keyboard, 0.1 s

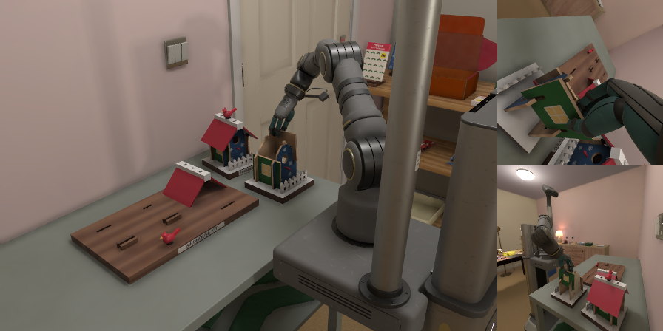R 78 531 1282, -16 97 16, -67 1 -75, 8, tips 12 30 104, 18 50 105, 3 50 106. Base. Camera 688, -1 45 90, 100 3 0

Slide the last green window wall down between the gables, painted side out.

> d2 s2 k1 l1 z10
